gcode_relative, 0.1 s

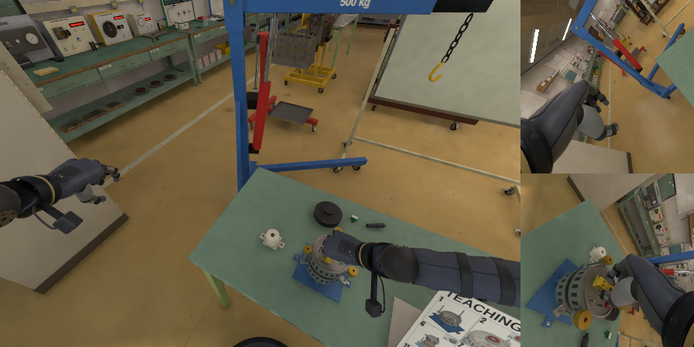R 380 -228 982, 30 -17 -94, 49 87 0, 5, tips 16 34 124, 16 63 125, 6 45 63, -10 43 56, -22 42 51. L 479 370 1202, 38 13 -92, -88 36 -31, 26, tips 15 -18 124, 15 -75 125, 6 -44 74, -10 -40 66, -21 -39 60. Base. Camera 131 -3 1602, 69 -2 -72, -3 -100 0

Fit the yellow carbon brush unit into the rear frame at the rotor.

T1 G91 G1 X-0.4 Y0.0 Z-0.6 A0.0 B0.0 C0.0 S0.0
T2 G91 G1 X0.0 Y0.0 Z0.0 A0.0 B0.0 C0.0 S26.0
